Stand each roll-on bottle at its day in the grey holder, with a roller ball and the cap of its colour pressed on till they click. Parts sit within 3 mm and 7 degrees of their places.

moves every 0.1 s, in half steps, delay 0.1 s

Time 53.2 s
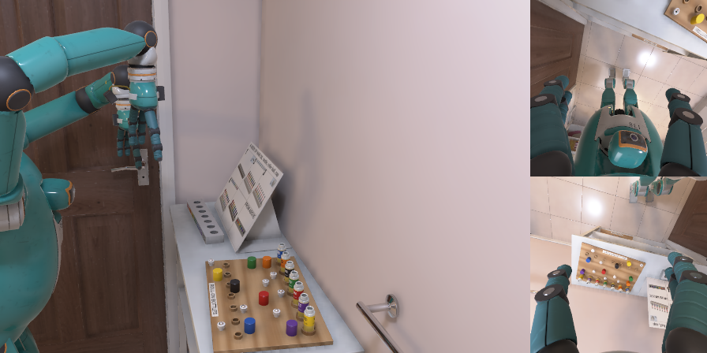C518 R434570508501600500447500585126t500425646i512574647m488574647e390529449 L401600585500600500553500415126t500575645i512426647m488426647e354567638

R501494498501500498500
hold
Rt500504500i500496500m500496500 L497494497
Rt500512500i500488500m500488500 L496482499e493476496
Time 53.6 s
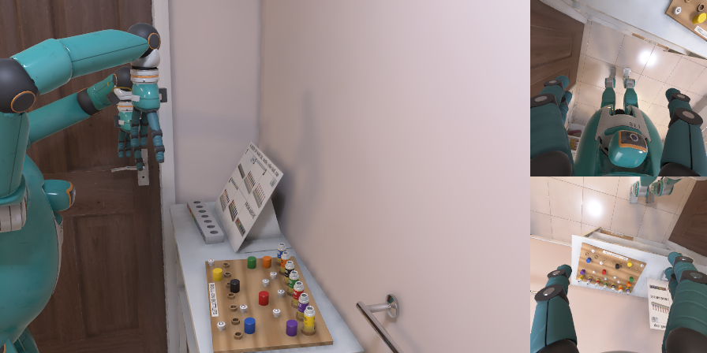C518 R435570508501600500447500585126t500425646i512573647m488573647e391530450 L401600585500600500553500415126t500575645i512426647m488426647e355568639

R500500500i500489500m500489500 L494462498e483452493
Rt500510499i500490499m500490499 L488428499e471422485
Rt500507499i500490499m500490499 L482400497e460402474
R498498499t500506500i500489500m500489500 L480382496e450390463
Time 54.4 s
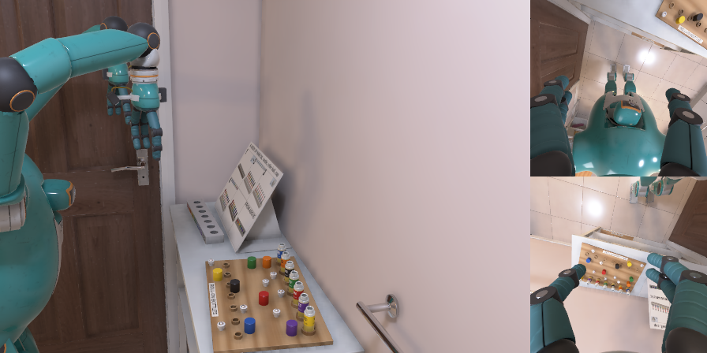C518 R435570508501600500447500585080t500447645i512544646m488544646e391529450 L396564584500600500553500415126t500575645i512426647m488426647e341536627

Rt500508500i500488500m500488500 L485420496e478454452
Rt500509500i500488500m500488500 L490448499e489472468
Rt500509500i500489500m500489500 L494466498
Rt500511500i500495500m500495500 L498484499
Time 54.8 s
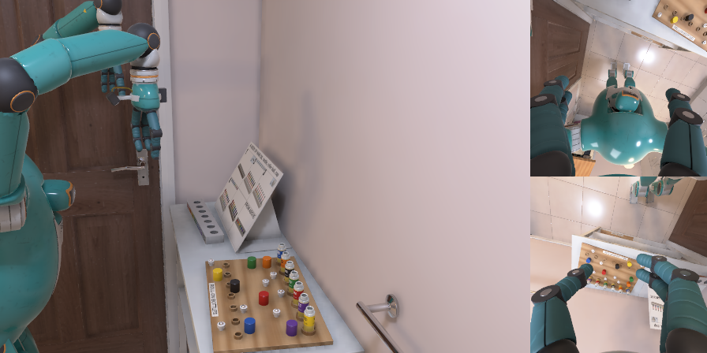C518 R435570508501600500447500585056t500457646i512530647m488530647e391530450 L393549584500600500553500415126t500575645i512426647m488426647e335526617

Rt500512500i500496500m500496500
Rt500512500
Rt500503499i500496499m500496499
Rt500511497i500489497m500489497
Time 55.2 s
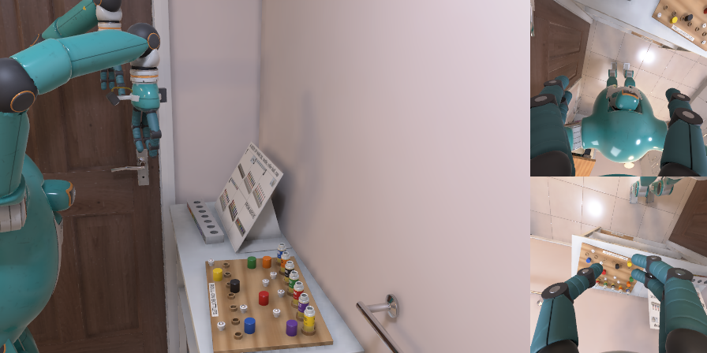C518 R435570508501600500447500585036t500471645i512524646m488524646e391530450 L393548584500600500553500415126t500575645i512426647m488426647e335525616

Rt500504499i500498499m500498499
R501498496502500499500t500512497i500494498m500494498
R505496489t500498502i500506502m500506502
R509494482507498498500i500505502m500505502
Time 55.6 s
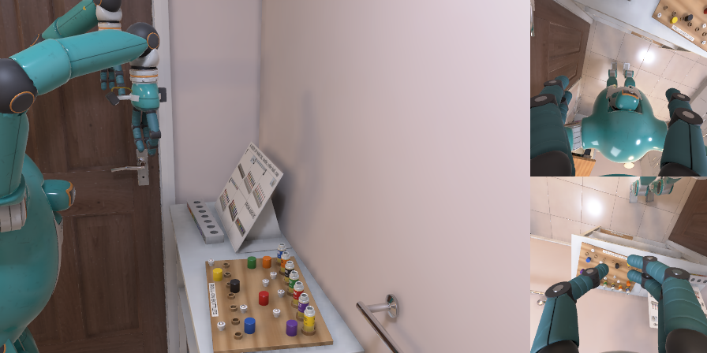C518 R435569508502600501447500585022t500480643i512519645m488519645e391530449 L393548584500600500553500415126t500575645i512426647m488426647e335525616

R513494477509496496500e498512472
R515494471512496495500e495514467
R518494466514494496500e497520460
R521498462514492494500e501528454
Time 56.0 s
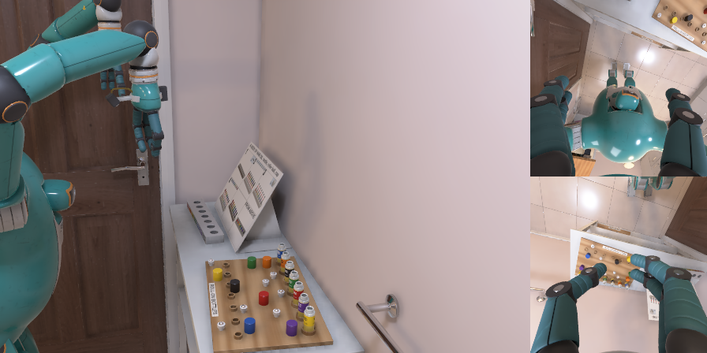C518 R439568501504599510444494583032t500475646i512524647m488524647e391534441 L393548584500600500553500415126t500575645i512426647m488426647e335525616

R524500461516490494500e501534452
R526506462518488495500e506540452
R527508464521486493500e511546449
R527514470521482492500e514552452
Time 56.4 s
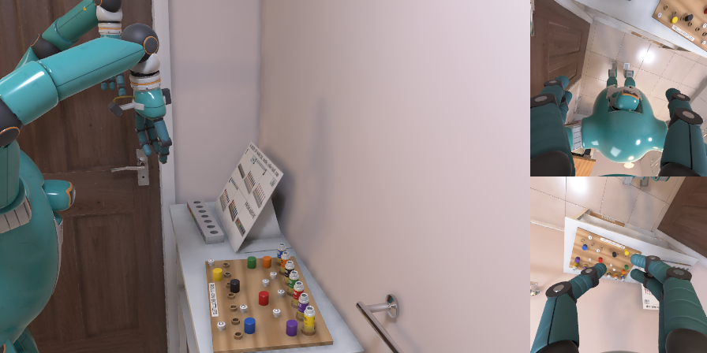C518 R444569493507597524437486576032t500475646i512524647m488524647e392542430 L393548584500600500553500415126t500575645i512426647m488426647e335525616

R529522477519478491500e522556459
R531528486519476493500e531562465
R531528501519472491500
R532534513519470491500e545564482
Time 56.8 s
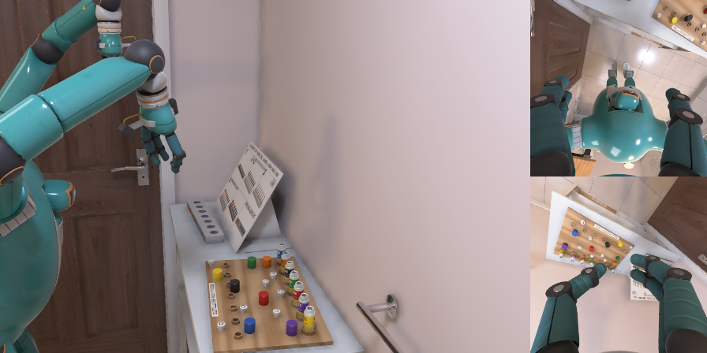C518 R451574490507592540423479561032t500475646i512524647m488524647e398555422 L393548584500600500553500415126t500575645i512426647m488426647e335525616

R527534529517466490500e550562492
R525536543516462488500e555558503
R522538554512462489500e560554515
R516538559507462490500e561546526
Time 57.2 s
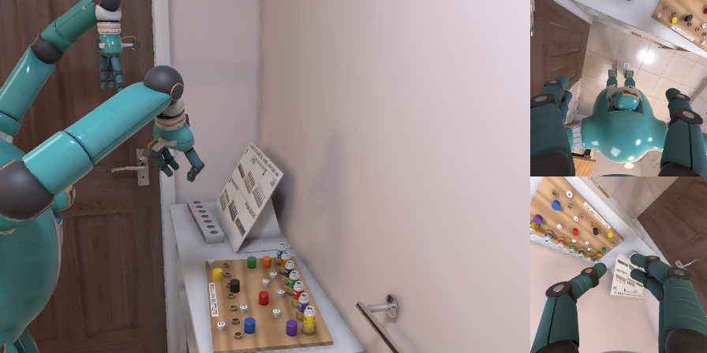C518 R456581497502586550410480539032t500475646i512524647m488524647e406565422 L393548584500600500553500415126t500575645i512426647m488426647e335525616

R510540561500460492500e560534536
R505546554491462495500e557526541
R503546547487466496500e553514548
R502542544483466495500e548508551
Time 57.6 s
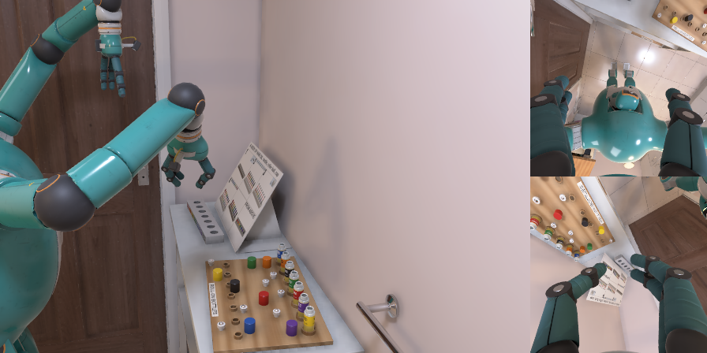C518 R458592510491588546402484510032t500475646i512524647m488524647e422574432 L393548584500600500553500415126t500575645i512426647m488426647e336526616

R499534541479466494500e543500554
R495534540477468493500e540492557
R495526538477470491500e532486555
R494518536477470491500e526482553
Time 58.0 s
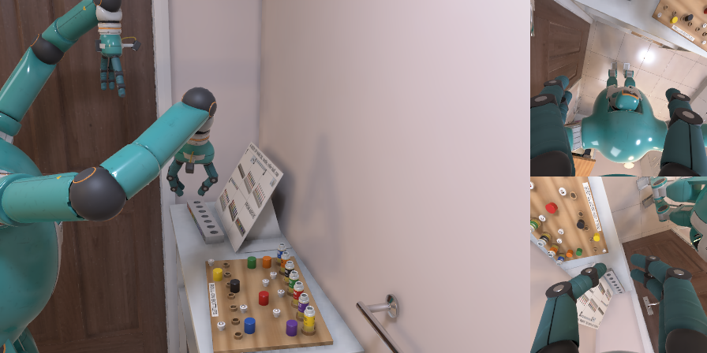C518 R457599517486594530401488491032t500475646i512524647m488524647e429574441 L393548584500600500553500415126t500575645i512426647m488426647e335525616

R494512529477474491500e521478552
R495512526478476490500e517478549
R496506522480478490500e511478541
R497504518482482491500e510480538
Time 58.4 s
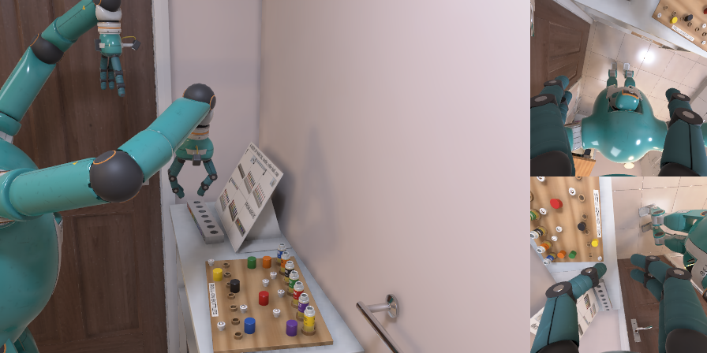C518 R456602524489599510405492471032t500475646i512524647m488524647e434568454 L393548584500600500553500415126t500575645i512426647m488426647e335525616

R498498514486486492500e505478533
R499498510488488492500e503480526
R500498508491492495500e502486521
R498500506492494498500e502492515
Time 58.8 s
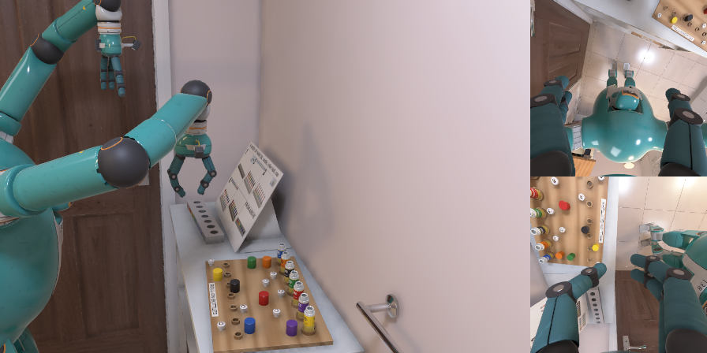C518 R456602526493600499407493464032t500475646i512524647m488524647e435565460 L393548584500600500553500415126t500575645i512426647m488426647e335525616

hold
hold
hold
L507500490
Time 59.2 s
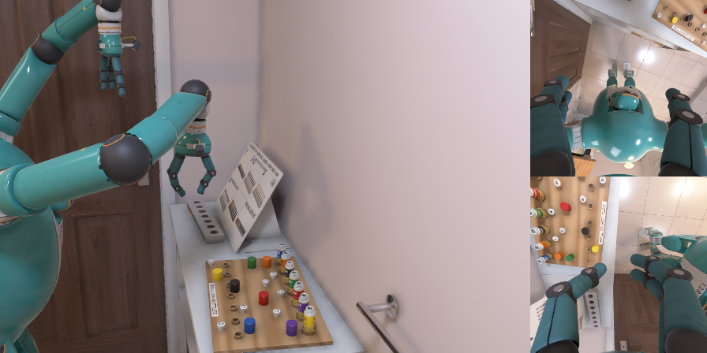C518 R456601526494600498408493462032t500475646i512524647m488524647e435564461 L393548584500600500553500415126t500575645i512426647m488426647e335525616

L515500477
L523500465
L525500457
L521500464
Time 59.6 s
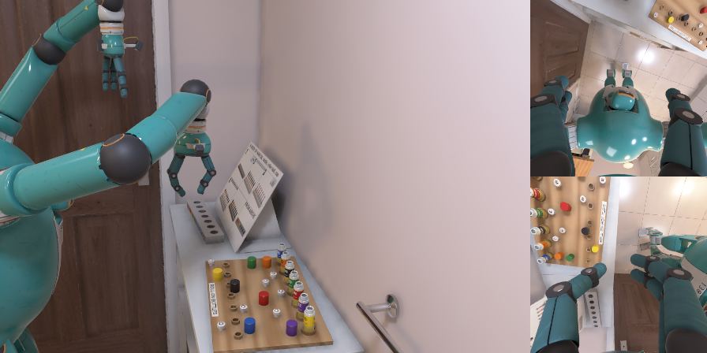C518 R456601526494600498408493462032t500475646i512524647m488524647e435564461 L396548578500600500553500415126t500575645i512426647m488426647e338525612

L512500479
L507500491
hold
hold
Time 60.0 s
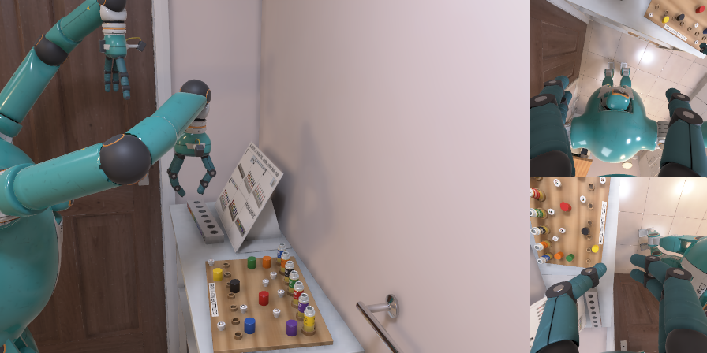C518 R456601526494600498408493462032t500475646i512524647m488524647e435564461 L399548574500600500553500415126t500575645i512426647m488426647e342525608

hold
B502501499
B509506496
B519512491
B529518486
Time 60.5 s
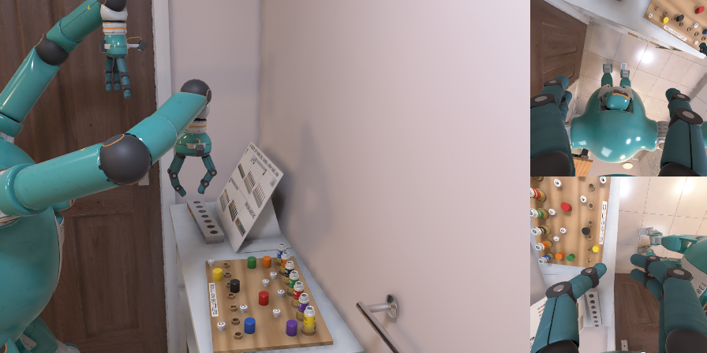C518 R457601527494600498407494463032t500475646i512524647m488524647e436564462 L400548575501600501553500415126t500575645i512426647m488426647e343525609

B538523482
B546528479
B551531477
B555533475
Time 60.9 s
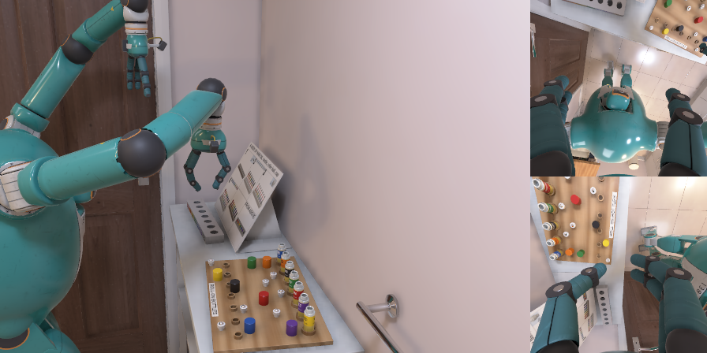C518 R466601538494600498405493468032t500475646i512524647m488524647e440564473 L412548590500600500548500412126t500575645i512426647m488426647e355525624

B557534474
B557534474
B554532475
R500500498 B550530476
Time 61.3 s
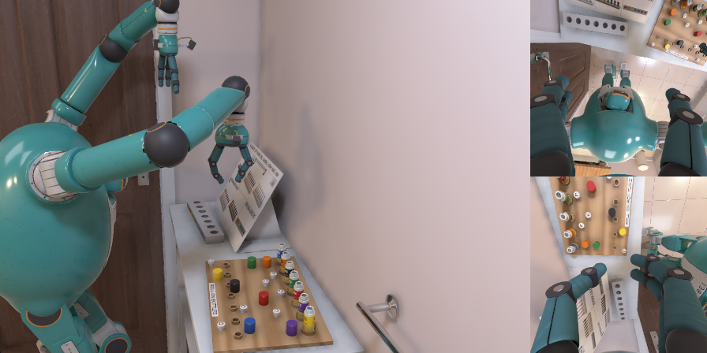C518 R480601553493600499403493476032t500475646i512524647m488524647e449564489 L430548609500600500541500409126t500575645i512426647m488426647e375525647

B545527479
R498500496500500498500 B538523483
B529517487
B519512491
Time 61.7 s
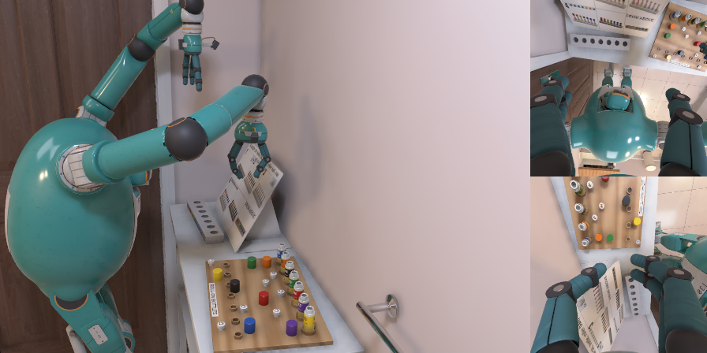C518 R491601563494600499402494481032t500475646i512524647m488524647e456564502 L444548622500600500535500406126t500575645i512426647m488426647e393525664

B509506495
hold
hold
hold
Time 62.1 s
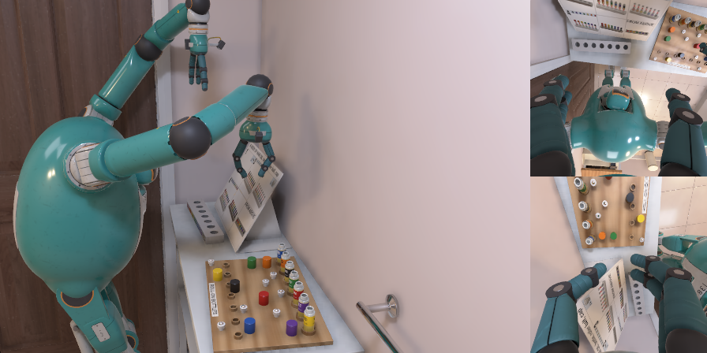C518 R493601564494600499402494483032t500475646i512524647m488524647e458564505 L447548623500600500534500406126t500575645i512426647m488426647e398525668

hold
hold
hold
hold
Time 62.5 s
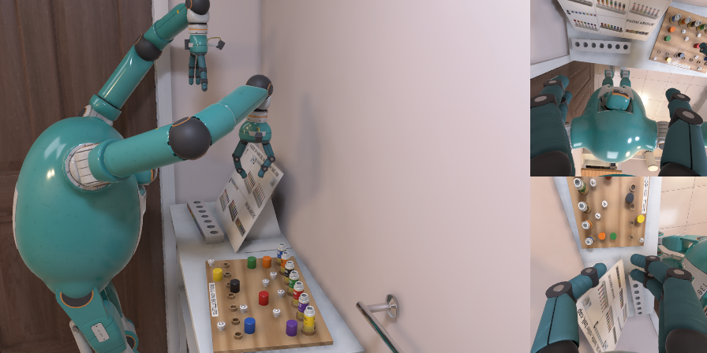C518 R493602564494600499402494483032t500475646i512524647m488524647e458564505 L447548623500600500534500406126t500575645i512426647m488426647e398525668

hold
hold
hold
E501512
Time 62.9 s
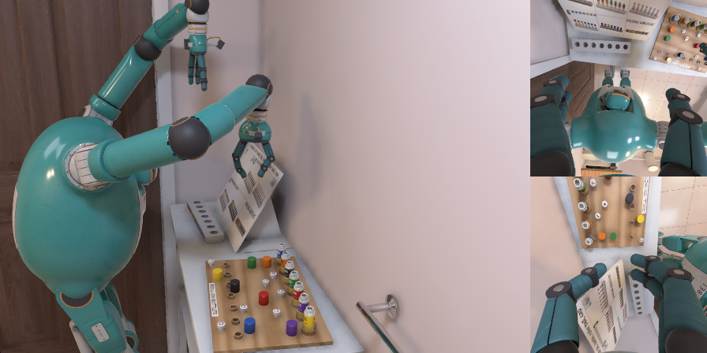C518 R493601564494600499402494483032t500475646i512524647m488524647e458564505 L447548623500600500534500406126t500575645i512426647m488426647e398525668

E504539
E507570
E510591
E510591
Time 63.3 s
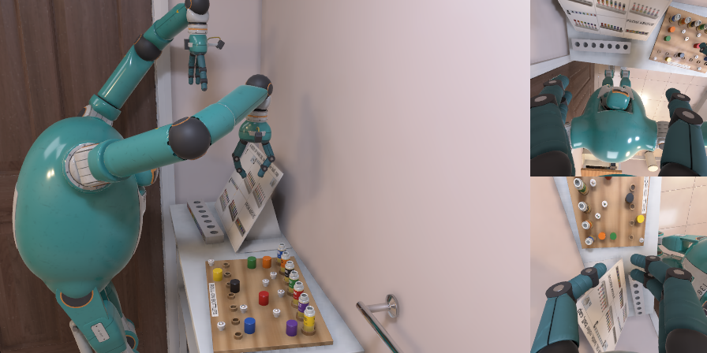C518 R493601564494600499402494483032t500475646i512524647m488524647e458564505 L447548623500600500534500406126t500575645i512426647m488426647e398525668

E507568
hold
hold
hold
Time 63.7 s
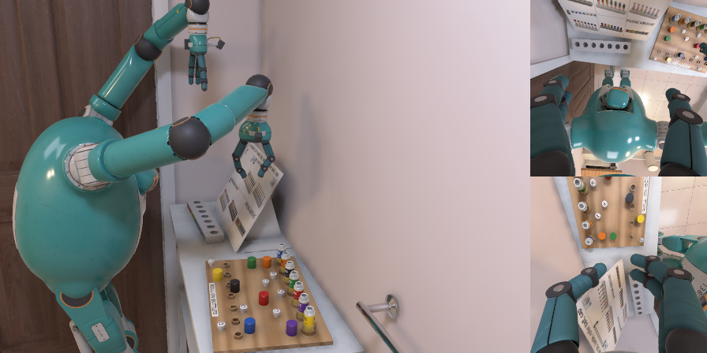C518 R493601564494600499402494483032t500475646i512524647m488524647e458564505 L447548623500600500534500406126t500575645i512426647m488426647e398525668

hold
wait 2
R502502498
R510512487
R519528474
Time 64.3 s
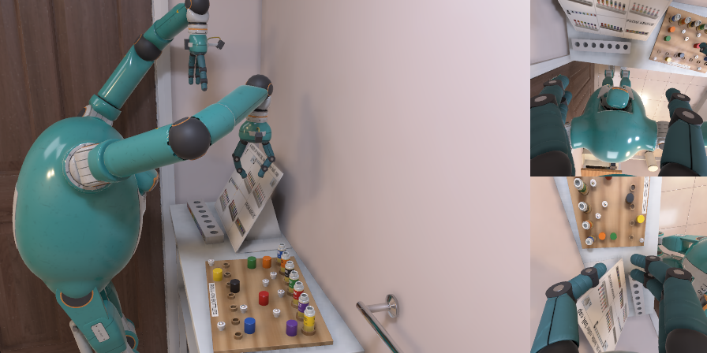C518 R493602564494600499402494483032t500475646i512524647m488524647e458564505 L447548623500600500534500406126t500575645i512426647m488426647e398525668

R536554452
R550574435
R555584424
R557586422
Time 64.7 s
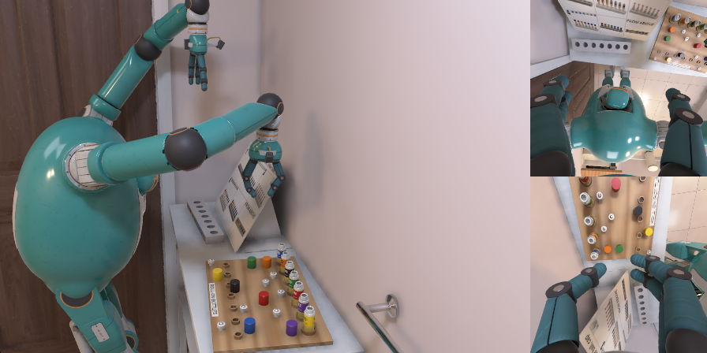C518 R501614553494600499402494483032t500475646i512524647m488524647e457569500 L447548623500600500534500406126t500575645i512426647m488426647e398525668

R559586422
R559586424500500500500
R559586424
R557584426
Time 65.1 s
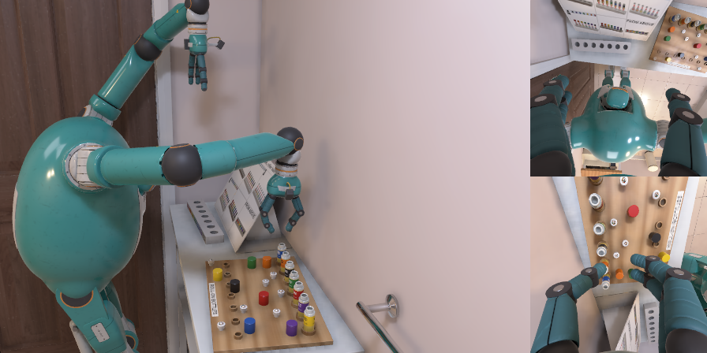C518 R514633535493600499402493483032t500475646i512524647m488524647e456576495 L447548623500600500534500406126t500575645i512426647m488426647e398525668

R550574433500500498500
R540560446
R528542463
R519526478e505506507
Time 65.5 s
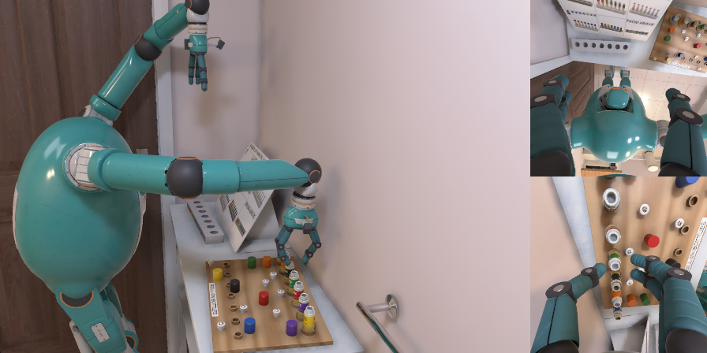C518 R524648522493600499402493483032t500475646i512524647m488524647e458584496 L447548623500600500534500406126t500575645i512426647m488426647e398525668

R509510491
R502502498
hold
hold
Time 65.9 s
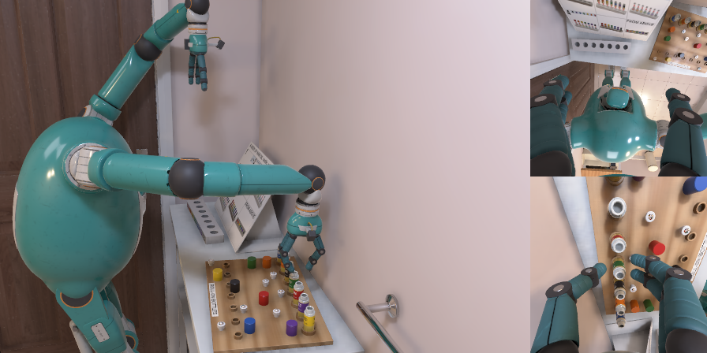C518 R525650520494600499402494483032t500475646i512524647m488524647e459585497 L447548623500600500534500406126t500575645i512426647m488426647e398525668

R501512490
R502522480
R501526478
R500522484
